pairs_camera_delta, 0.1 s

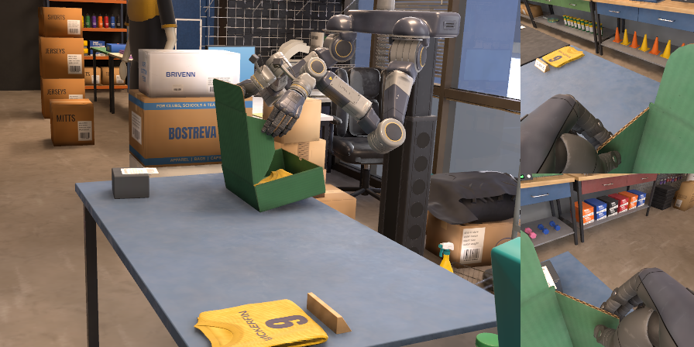R -111 -201 2242, -36 91 -22, -81 -19 55, 0, tips 16 40 124, 21 53 125, 4 53 125, -12 51 121, -28 51 109. L 19 -130 1960, -57 79 22, 9 -20 97, 0, tips 16 -40 124, 20 -54 127, 4 -51 124, -12 -51 120, -27 -49 109. Base. Camera 1385, 3 -97 -23

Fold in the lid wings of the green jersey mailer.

R: position x=+0 y=+0 z=-2 rotation rx=-0.1 ry=-0.2 rz=-0.2 thumb thumb_x=+1 thumb_y=+14 thumb_z=-5 index index_x=-1 index_y=-7 index_z=-3 middle middle_x=+0 middle_y=-4 middle_z=-2 ring ring_x=+0 ring_y=-2 ring_z=-1 little little_x=+0 little_y=+0 little_z=+0 | L: position x=-3 y=-1 z=+2 rotation rx=+0.1 ry=+0.8 rz=-0.1 thumb thumb_x=-2 thumb_y=-15 thumb_z=-6 index index_x=-1 index_y=+16 index_z=-5 middle middle_x=+0 middle_y=+1 middle_z=+0 ring ring_x=+1 ring_y=+0 ring_z=+0 little little_x=+0 little_y=-1 little_z=+0 | base forward=+0 left=+0 turn_left=+0.0
